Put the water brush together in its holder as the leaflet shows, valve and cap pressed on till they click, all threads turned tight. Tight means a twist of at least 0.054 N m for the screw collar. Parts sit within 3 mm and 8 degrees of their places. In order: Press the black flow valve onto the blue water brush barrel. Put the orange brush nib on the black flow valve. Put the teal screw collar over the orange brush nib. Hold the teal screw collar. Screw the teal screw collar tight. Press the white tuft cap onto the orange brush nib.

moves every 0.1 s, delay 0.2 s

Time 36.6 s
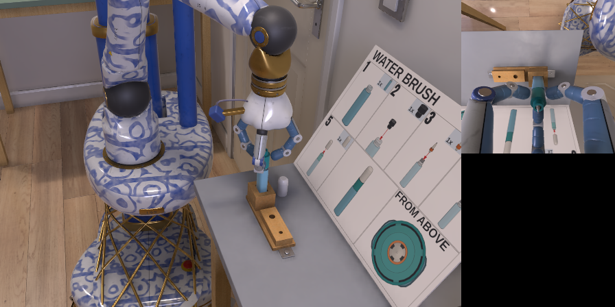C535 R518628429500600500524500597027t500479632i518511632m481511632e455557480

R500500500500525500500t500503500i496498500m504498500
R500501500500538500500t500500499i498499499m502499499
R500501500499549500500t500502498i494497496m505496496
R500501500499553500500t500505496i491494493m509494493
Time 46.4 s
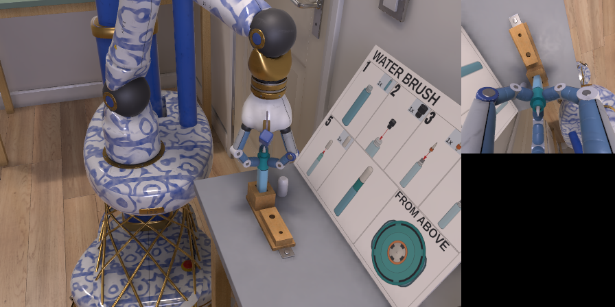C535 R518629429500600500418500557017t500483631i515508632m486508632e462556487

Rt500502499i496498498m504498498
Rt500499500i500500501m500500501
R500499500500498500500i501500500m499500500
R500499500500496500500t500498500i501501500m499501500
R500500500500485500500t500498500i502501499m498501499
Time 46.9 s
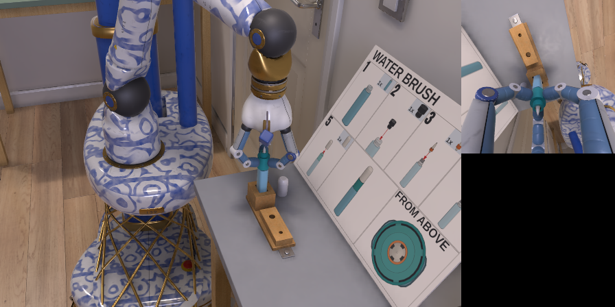C535 R518629429500600500417500556019t500482632i516508633m485509633e462556487

R499500500500471500500t500497499i502502499m497502499
R499499500500459500500
R500499500500452500500t500499500i502502500m498501500
R500500500500449500500t500499501
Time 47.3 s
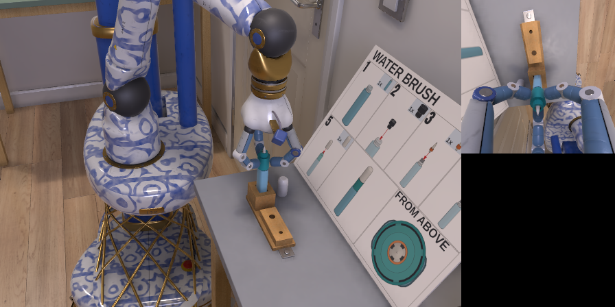C535 R518629429500600500404500528025t500479631i518509632m483510632e462556486

R500500500501448500500i501501501m499501501
R500500500501447500500
R500500500500447500500
R499500500500448499500
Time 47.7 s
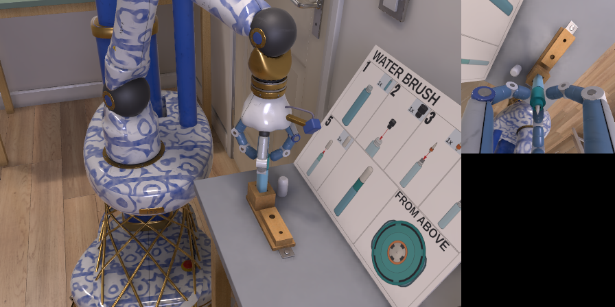C535 R518629429500600500412500453028t500478632i519511632m481511632e461556486

R500500500501448500500
R500500500501448500500
R500500500500448500500
R500499500500448500500
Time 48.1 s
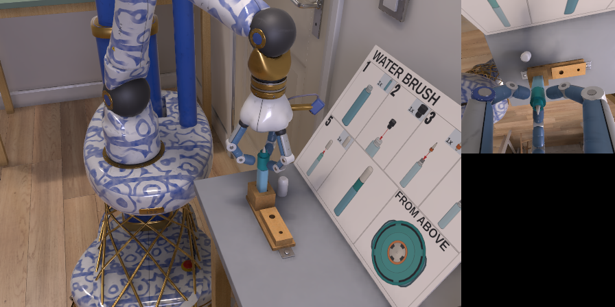C535 R518629429500600500471500404029t500478632i519511633m481511633e460556485

R500499500500447500500
R500500500501447500500
R500500500501448500500
R500500500500448500500
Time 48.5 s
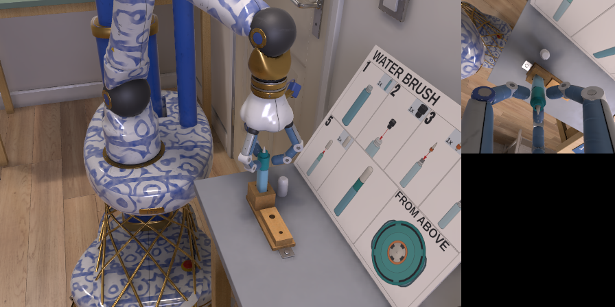C535 R518629429500600500548500412029t500478632i519511633m481511633e459556484

R500500500500448500500
R500500500500448500500
R500500500500448500500
R500499500500447500500
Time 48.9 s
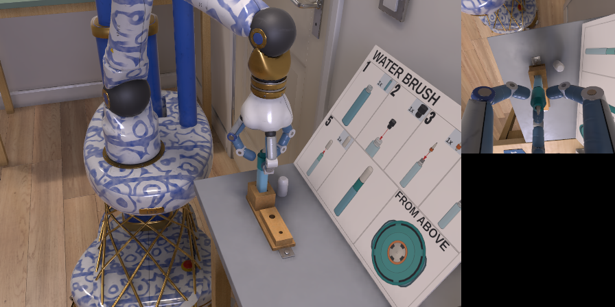C535 R518629429500600500596500472029t500478632i519511633m481511633e458556483

R500499500501447500500
R500500500501448500500
R500500500500448500500e500500501
R499500500500448500500
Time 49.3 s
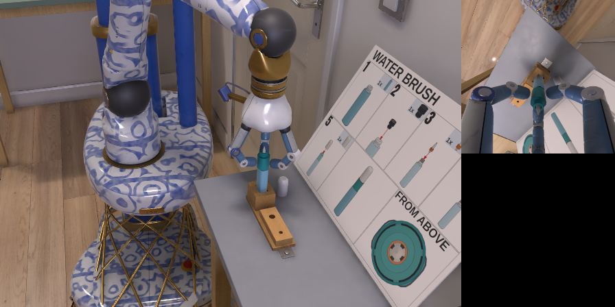C535 R518629429500600500587500549029t500478632i519511633m481511633e457556481

R500500501500448500500
R500500500500463500500
R500499500500485500500
R500499500500497500500
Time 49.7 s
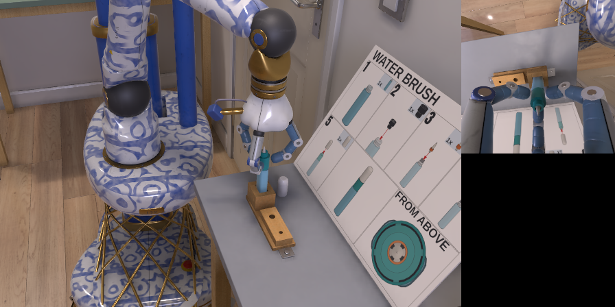C535 R518629429500600500530500596029t500478632i519511633m481511633e456557481

hold
Rt500501501i499499500m501499500
R499500500500501500500t500505501i496497500m504497500
R499501500500503500500i496497500
R500501500500511500500t500505500i495498500m504497500
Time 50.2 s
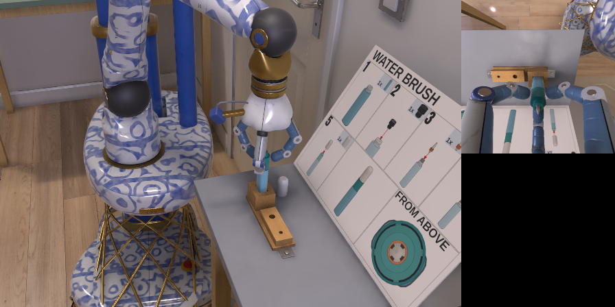C535 R518629429500600500523500597028t500478632i519511633m481511633e456557481

R500500500500522500500t500501500i495498500m501500500
R500500500500535500500t500501498i497499498m503498498
R500501500500546500500t500504496i493496495m507496495
R500501500499551500500t500507495i490494492m511493492
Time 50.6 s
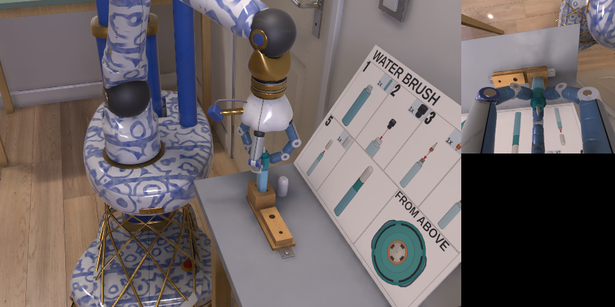C535 R518629429500600500540500592020t500482633i515509633m484509633e456557481

R500500500499553500500t500507496
R500500500500554500500
R500500500500553500500i490496494
R500500500500553500500
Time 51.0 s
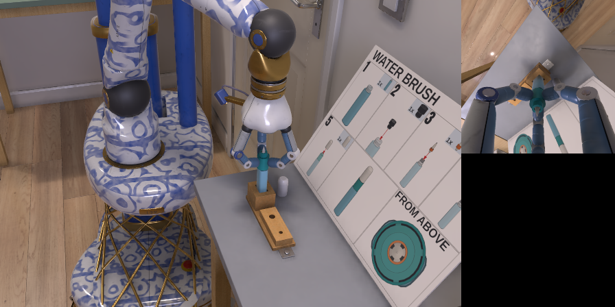C535 R518630429500600500591500541018t500483632i515507632m485509632e457556482

R500499500500554500500
R500499500500554500500
R500500500500553500500
R500500500500553500500
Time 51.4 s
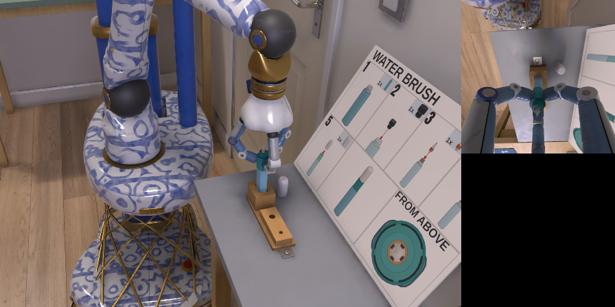C535 R518630429500600500593500463018t500483632i515507632m485509632e458556483

R499500499500553500500
R499500500499553500500
R500500500499554500500
R500500500500554500500
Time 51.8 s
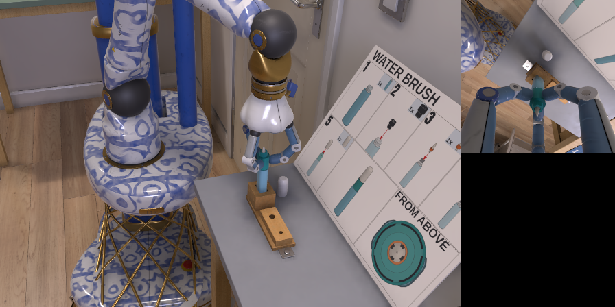C535 R518630429500600500538500407018t500483632i515507632m485509632e459556484

R500500500500553500500
R500500500500553500500
R500500500499554500500
R500500500499554500500i490497494m509493494
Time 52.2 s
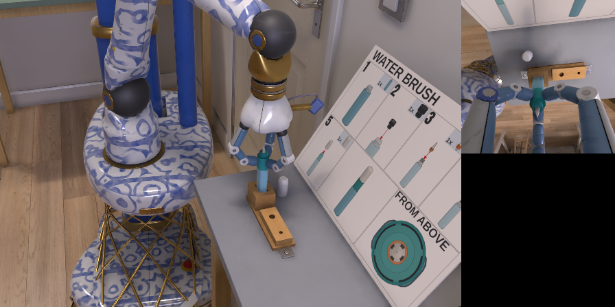C535 R518630429500600500459500409018t500483632i515507632m485509632e460556485

R499499500500553500500
R500499500500553500500
R500500500500553500500
R500500500500553500500
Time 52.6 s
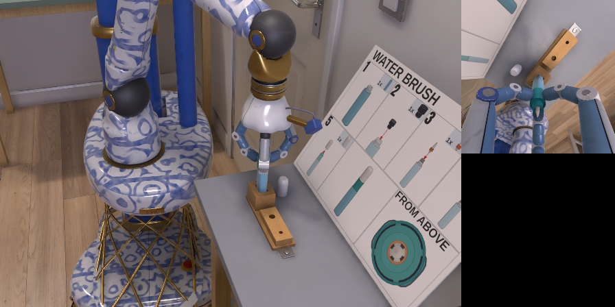C535 R518630429500600500406500467017t500483632i515507632m486509632e461556486

R500500500500553500500m507491494
R500500500499538501500
R500500500500517501500i488501494m505486493
R500500500500504500500
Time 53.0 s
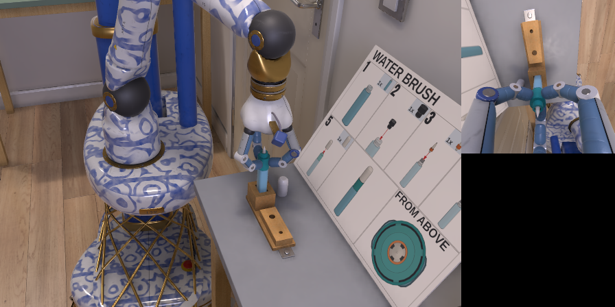C535 R518630429500600500410500544018t500483632i516505632m488513632e462556487

Ri488502494m504484493
Ri492498496m506489494
Rt500503498i496500498m503495497
Rt500500499i501499500m500501500
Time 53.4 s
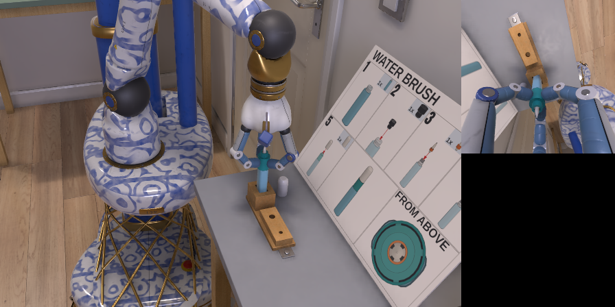C535 R518630429500600500417500556017t500482632i514506631m488511632e462556487

Rt500499500i501500500m499501500
Rt500498500i501501500m498501500
Rt500498500i502501500m497501500
Rt500496500i503502500m496501500
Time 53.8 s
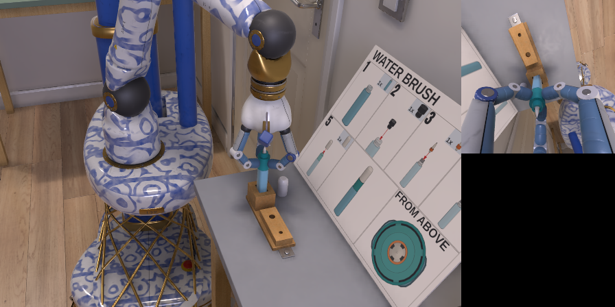C535 R518630429500600500417500556020t500481632i516506632m488513632e462556487

Rt500495500i505505500m494501500
Ri504505501m494500501
Rm495499501
hold
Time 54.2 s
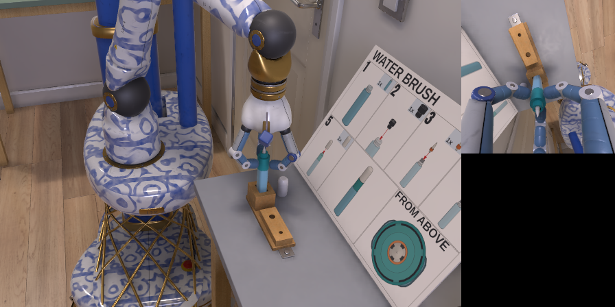C535 R518630429500600500417500556027t500477632i519508632m483514632e462556487

Ri501501500
hold
R500499500
hold
R500492500500497500500
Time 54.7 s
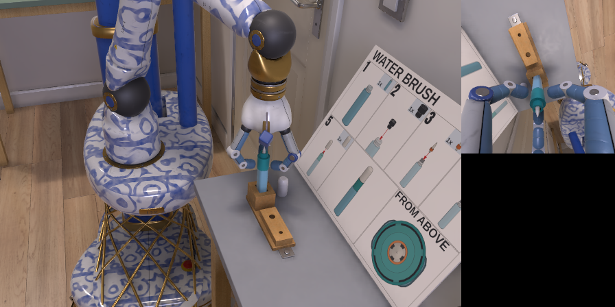C535 R518630429500600500417500557034t500475632i522512632m479513633e462556487

R501483501499492501500
R503472503499481502500
R506463504499470504500
R511471508499465505500
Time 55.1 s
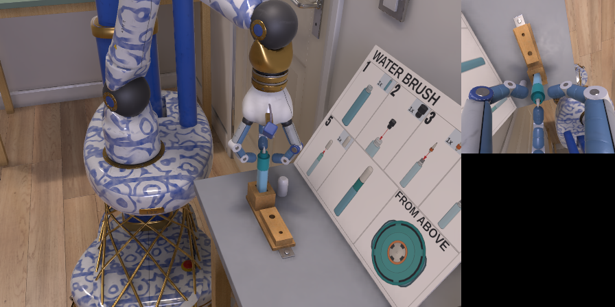C535 R518625429499600499413500549034t500475632i522512632m479513633e462556487

R517488512499463505500
R519511514500460506500
R517530513500457507500
R514543511500464506500
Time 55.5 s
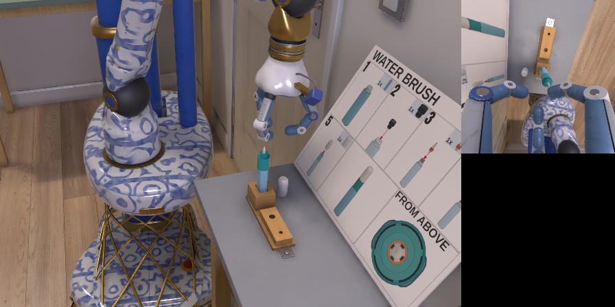C535 R523616433494600495400493497034t500475632i522512632m479513633e464557487

R510547508500476504500
R506541505501487502500
R502531503
R500519501
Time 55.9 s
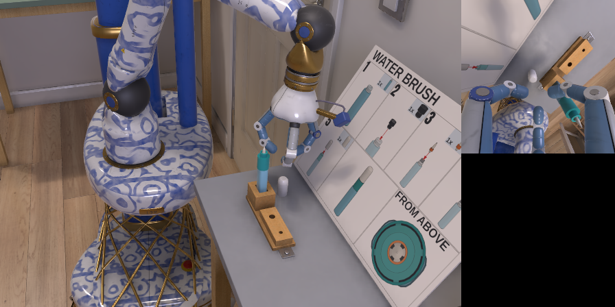C535 R529634437488599491413485453034t500475632i522512632m479513633e468558486

R500509500
hold
hold
hold
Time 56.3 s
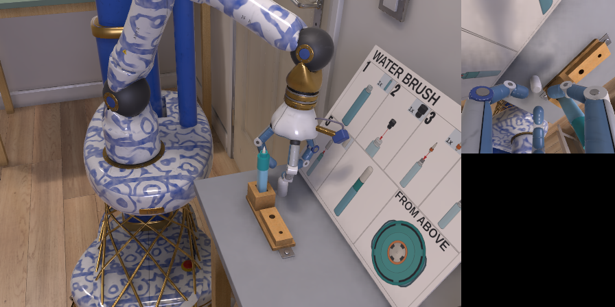C535 R529642437488599492414486451034t500475632i522512632m479513633e470559485

hold
R499506500
R499512499
R500515499
R500514500
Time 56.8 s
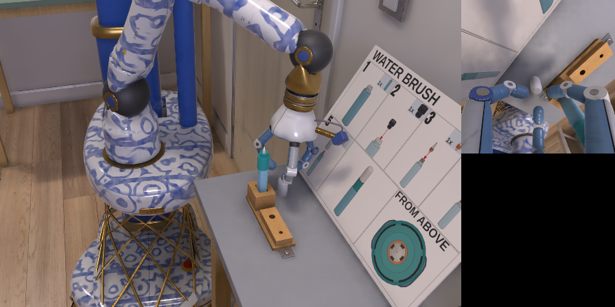C535 R529643437488599492414486451034t500475632i522512632m479513633e470559485

R500513501
R500510500
R500507500
R499504500
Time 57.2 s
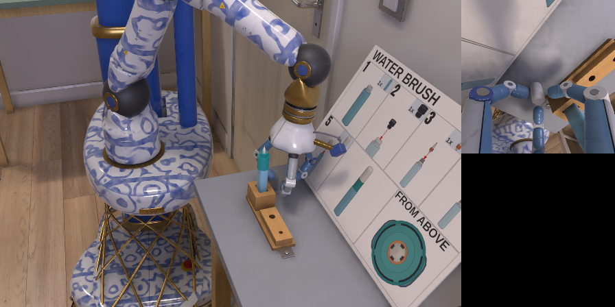C535 R529649437488599492414486451034t500475632i522512632m479513633e472560484

hold
R500500500
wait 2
Rt500503501i498499501m502498500
Rt500505501i496498501m504497500
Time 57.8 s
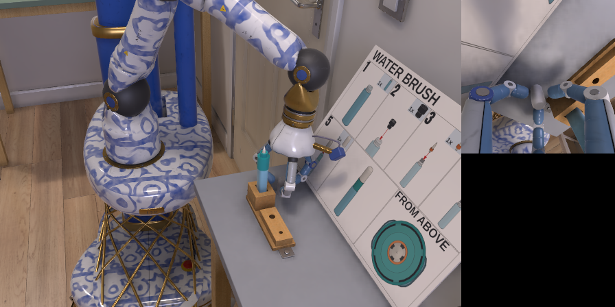C535 R529651437488599492414486452034t500475632i522512632m479513633e472561484

Ri496498500m504497500
Rt500504500i495497500m505497500
Rt500503500i495497500m505497500
Rt500504500i495497500m505497500
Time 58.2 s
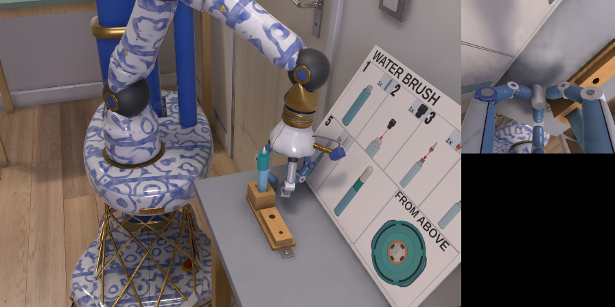C535 R529651437488599492414486452026t500480633i518510633m482510633e472561484

Rt500504500i495497500m505497500
Rt500500499i498499499m501499499
Rt500506495i490495492m510495492
Rt500512490i482490484m518490484
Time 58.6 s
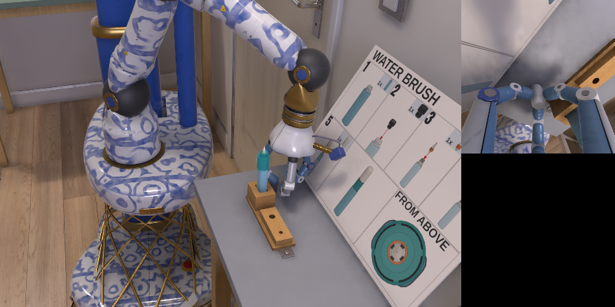C535 R529651437488599492414486452017t500483634i514508634m486508634e472561484

R500498500t500517487i477487479m523487479
R500490500i479488481m522488481
R499480500500500499500t500516488i479488482
R498467499499499497500
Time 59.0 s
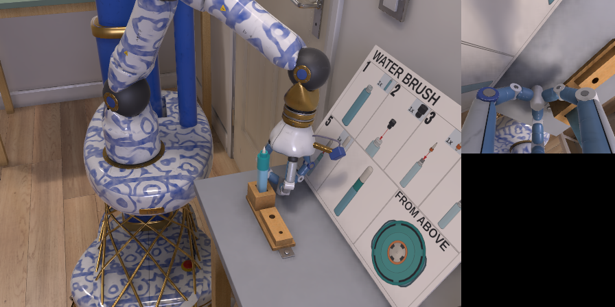C535 R529650437488599492414486452015t500483632i513507631m487507631e472561484

R498455498499499496500
R495449497500500494500
R492448495500500491500
R486449492500499490500
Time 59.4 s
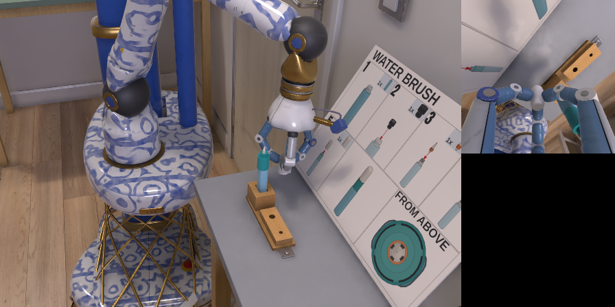C535 R528634437494599491414490451015t500483632i512508631m486507631e467558487

R482454489500499491500
R479470487500500493500
R479488487500500496500
R485505490500500498500
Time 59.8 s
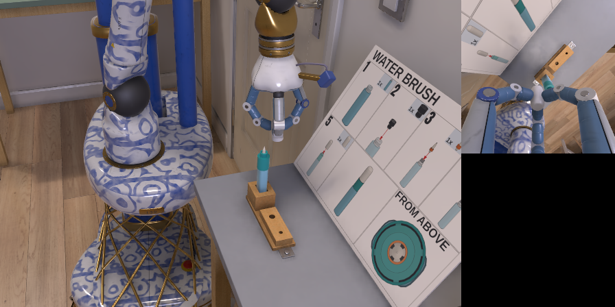C535 R522613433508599490413502450015t500483632i512508631m486507631e457554492

R492515495i480487482
R497514498
R499507500499500500500
R500502500
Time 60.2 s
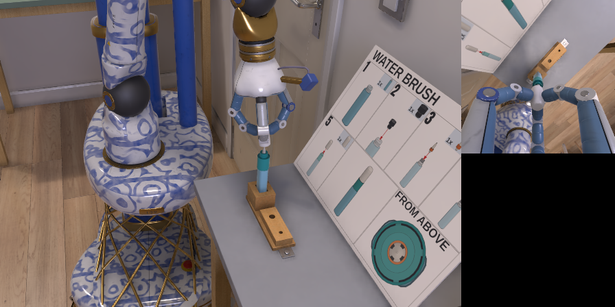C535 R517616429511599490413505450015t500483632i512508631m486507631e453553493

hold
hold
R499503500501500500500
R499506499
R499505499
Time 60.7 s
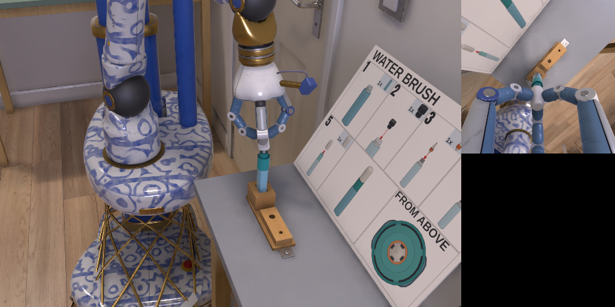C535 R517617429511599489413504450015t500483632i512508631m487507631e453553493

R500502500
R501501499
R502501499
R502500499
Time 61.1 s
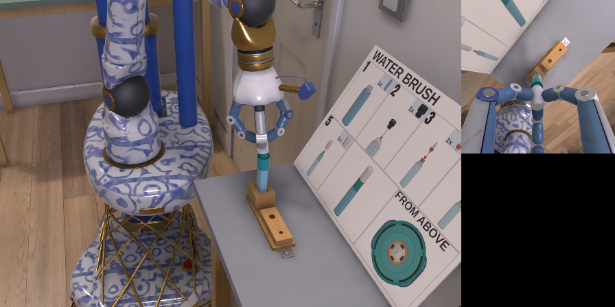C535 R517619429511599490413505450015t500483632i512508631m487507631e453553493

R501500499501500501500
R501501499502500504500i481486483m523489481
R501501499504500507500
R502501500505500508500
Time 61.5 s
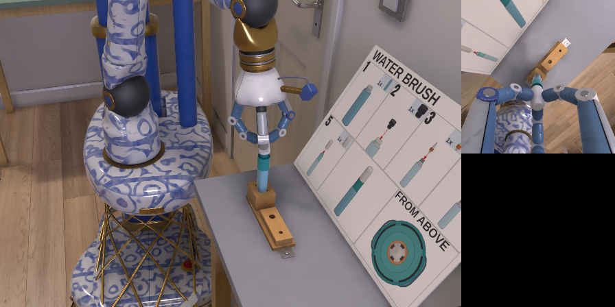C535 R517619429510599491413505450015t500483632i512508631m487507631e454553492

R501502499505500508500
R500502499503500505500
R500501500501500502500
hold
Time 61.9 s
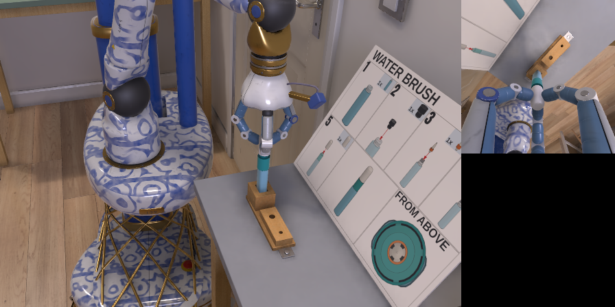C535 R517620429499600497413498450015t500483632i513507632m487507632e460556487

hold
R500503500
R500505500
R500506500
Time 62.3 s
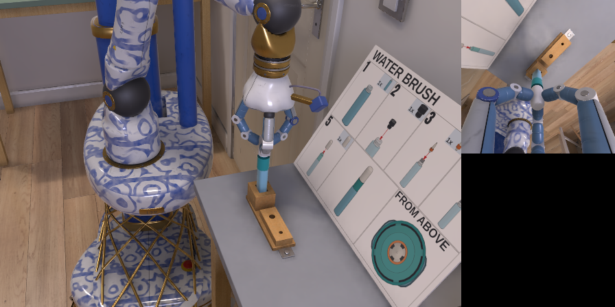C535 R517620429498600498413497450015t500483632i513507632m487507632e461556486

R500507500
R500507499
hold
R500503499
